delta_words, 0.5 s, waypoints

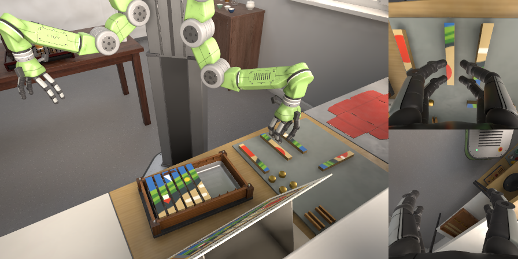R -597 486 860, 0 100 0, 96 0 -28, 126, tips 18 -74 147, 18 74 147, -18 74 147, -18 -74 147. L 320 652 783, -6 100 -3, 90 6 44, 24, tips 19 20 147, 18 -20 147, -18 -20 147, -18 20 147. Base. Camera 721, -2 61 79, 100 3 0

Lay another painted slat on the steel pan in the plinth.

R right 0 L right 56 down 22 away 36 tipaway 1 tipright 3t500500500i500500500m500500500r500501500 B500501500
